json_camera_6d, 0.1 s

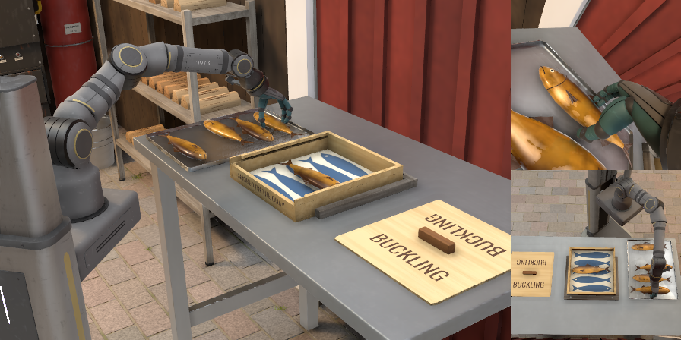R 52 -137 1880, 5 91 40, 87 -24 43, 56, tips 13 5 105, 17 74 105, 4 74 105. Base. Camera 1525, -5 -91 -41
{"arm": {"position": [0.052, -0.137, 1.880], "rotation": [-0.491, -0.329, 0.807, 0.870, -0.241, 0.431], "gripper": 0.056, "thumb": [0.013, 0.005, 0.105], "index": [0.017, 0.074, 0.105], "middle": [0.004, 0.074, 0.105]}, "base": [0.000, 0.000, 0.000]}

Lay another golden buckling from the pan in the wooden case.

{"arm": {"position": [0.052, -0.137, 1.881], "rotation": [-0.491, -0.329, 0.807, 0.870, -0.241, 0.431], "gripper": 0.048, "thumb": [0.013, 0.009, 0.105], "index": [0.017, 0.068, 0.105], "middle": [0.004, 0.069, 0.105]}, "base": [0.000, 0.000, 0.000]}
